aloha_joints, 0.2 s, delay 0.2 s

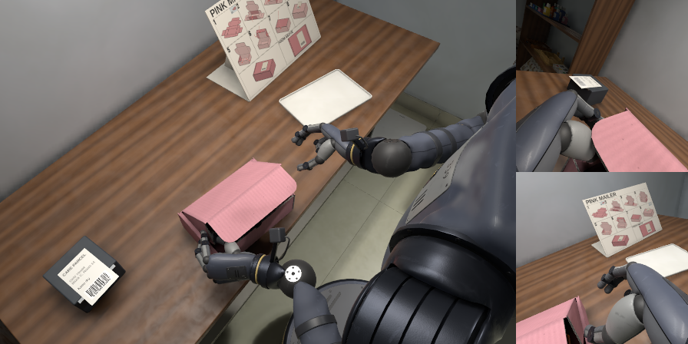R joints -2 34 -54 137 -36 -82 125, 395 -107 957, 57 46 -68, 66 -75 5, 58, tips 15 10 124, 23 83 125, 7 83 125, -10 40 66, -21 39 59. L joints -21 16 -30 113 -72 -52 152, 444 169 899, 86 -31 -40, -39 -91 -14, 0, tips 16 -37 124, 24 -50 126, 6 -48 124, -10 -43 56, -22 -42 51. Torso joints 790. Base. Camera 136 355 1648, 36 -43 -83, -78 -63 -2
[-0.362, 0.282, -0.525, 1.972, -1.260, -0.912, 2.652, 0.00, 0.016, -0.037, 0.124, 0.024, -0.050, 0.126, 0.006, -0.048, 0.124, -0.010, -0.043, 0.056, -0.022, -0.042, 0.051, -0.029, 0.598, -0.948, 2.382, -0.629, -1.434, 2.176, 0.61, 0.015, 0.010, 0.124, 0.023, 0.083, 0.125, 0.007, 0.083, 0.125, -0.010, 0.040, 0.066, -0.021, 0.039, 0.059, 0.790, 0.000, 0.000, 0.000]

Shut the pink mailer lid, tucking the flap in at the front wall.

[-0.360, 0.285, -0.525, 1.967, -1.257, -0.908, 2.650, 0.00, 0.014, -0.079, 0.099, 0.015, -0.024, 0.111, 0.005, -0.037, 0.118, -0.010, -0.043, 0.056, -0.021, -0.041, 0.051, 0.189, 0.507, -0.941, 2.409, -0.335, -1.611, 1.790, 0.61, 0.015, 0.010, 0.124, 0.024, 0.084, 0.125, 0.006, 0.083, 0.125, -0.010, 0.040, 0.066, -0.022, 0.039, 0.059, 0.789, 0.000, 0.000, 0.000]
